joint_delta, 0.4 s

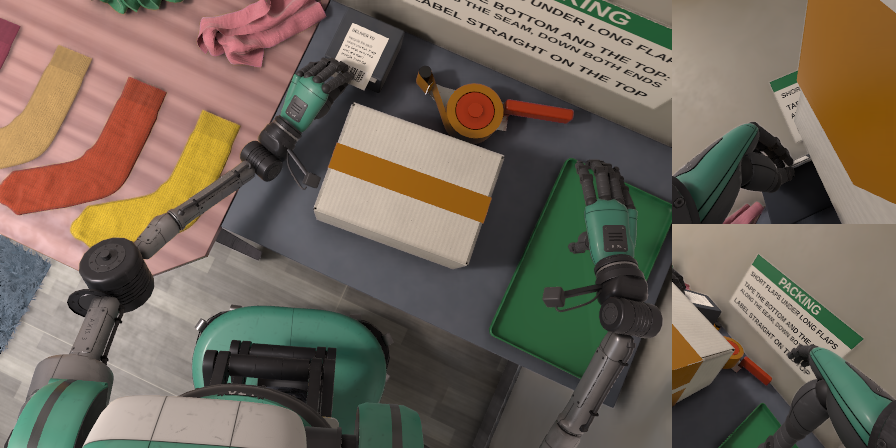R joints -14 43 46 112 72 -59 -20, 448 -508 191, 42 3 -91, 90 7 42, 96, tips 15 -23 117, 21 116 118, 4 117 119, -12 118 116, -28 112 97. L joints 59 7 -81 49 77 32 -7, 677 -109 81, 66 -59 -46, -46 16 -87, 0, tips 15 -40 125, 21 -54 125, 4 -56 126, -13 -57 122, -27 -52 109. Torso joints 261. Base. Camera 269 -131 1199, 12 2 -99, 8 -100 -1

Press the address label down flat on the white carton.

R499499500500500501499500t500500500i500500500m500500500r500500500l499503498 L507519508543540481458499t500497499i500500499m500504499r501502500l500501500 T501 B500500500
